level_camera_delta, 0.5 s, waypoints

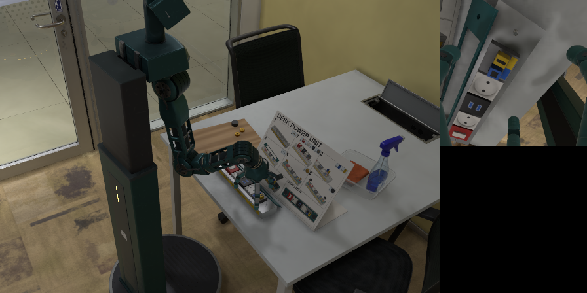R 164 1241 1289, 0 100 -1, -85 -1 -53, 139, tips 0 -79 153, 67 39 152, -67 39 153. Base. Camera 1323, 2 62 78, 100 -2 0

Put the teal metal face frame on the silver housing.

R494545505500500499499t500500500i500500501m500500500 B500500500
